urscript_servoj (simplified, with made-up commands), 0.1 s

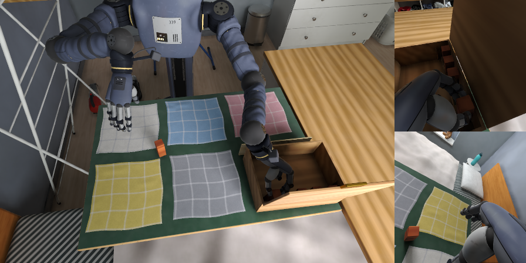R joints 92 21 -70 96 -122 98 -114, 580 -38 230, 0 0 -100, 100 0 0, 96, tips 15 -12 123, 21 106 124, 4 106 125, -13 107 122, -28 104 102. L joints 65 29 -36 56 8 -89 119, 747 448 102, 58 0 -81, 20 -97 14, 25, tips 16 -26 124, 24 -67 125, 6 -66 126, -10 -42 56, -22 -42 51. Torso joints 578. Base. Camera 1029 219 799, -57 -5 -82, -10 100 0
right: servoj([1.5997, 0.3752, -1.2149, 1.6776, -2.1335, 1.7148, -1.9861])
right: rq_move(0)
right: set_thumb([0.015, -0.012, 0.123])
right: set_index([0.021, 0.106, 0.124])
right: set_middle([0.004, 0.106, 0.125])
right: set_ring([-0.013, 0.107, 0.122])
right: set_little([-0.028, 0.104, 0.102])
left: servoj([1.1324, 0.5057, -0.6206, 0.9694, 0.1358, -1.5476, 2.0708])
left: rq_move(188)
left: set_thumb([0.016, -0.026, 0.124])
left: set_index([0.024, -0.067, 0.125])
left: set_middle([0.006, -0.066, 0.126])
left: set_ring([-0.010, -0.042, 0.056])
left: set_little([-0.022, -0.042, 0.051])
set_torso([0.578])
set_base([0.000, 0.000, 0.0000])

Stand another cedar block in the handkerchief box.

left: servoj([1.1265, 0.5082, -0.6190, 0.9727, 0.1382, -1.5404, 2.0674])
left: rq_move(227)
left: set_thumb([0.016, -0.043, 0.119])
left: set_index([0.023, -0.059, 0.123])
left: set_middle([0.006, -0.057, 0.122])
